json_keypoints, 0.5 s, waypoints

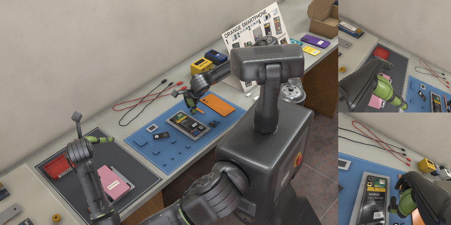R 482 -275 48, -7 5 -100, 82 -57 -9, 11, tips 17 28 106, 18 64 107, 6 44 73, -10 40 65, -21 39 59. L 541 192 229, 3 -83 -56, -88 -29 38, 96, tips 15 12 123, 21 -106 124, 4 -106 125, -13 -107 122, -28 -104 102. Base. Camera -269 730 1148, 49 -57 -66, -80 -60 -8
{"right": {"points": [489.8, -281.5, 168.0, 469.0, -266.4, 49.7, 494.4, -284.1, 47.1], "thumb": [17.2, 27.8, 105.9], "index": [17.8, 64.3, 107.3], "middle": [6.4, 43.6, 73.4], "ring": [-10.0, 40.2, 65.4], "little": [-21.3, 39.1, 59.1]}, "left": {"points": [537.3, 290.8, 296.4, 490.2, 174.7, 250.9, 591.9, 208.7, 206.8], "thumb": [15.0, 12.0, 123.1], "index": [21.1, -105.7, 124.2], "middle": [4.0, -106.2, 125.3], "ring": [-12.6, -106.9, 121.5], "little": [-28.2, -104.4, 102.2]}, "base": [0.0, 0.0, 0.000]}

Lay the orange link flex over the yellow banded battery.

{"right": {"points": [518.7, -303.0, 167.6, 497.1, -305.4, 48.6, 527.9, -300.2, 47.0], "thumb": [17.2, 28.5, 106.8], "index": [16.9, 66.1, 108.2], "middle": [6.4, 43.6, 74.3], "ring": [-10.0, 40.2, 66.3], "little": [-21.2, 39.1, 60.1]}, "left": {"points": [537.4, 290.5, 296.2, 490.3, 174.4, 250.7, 592.0, 208.4, 206.5]}, "base": [-0.1, -0.1, 0.000]}
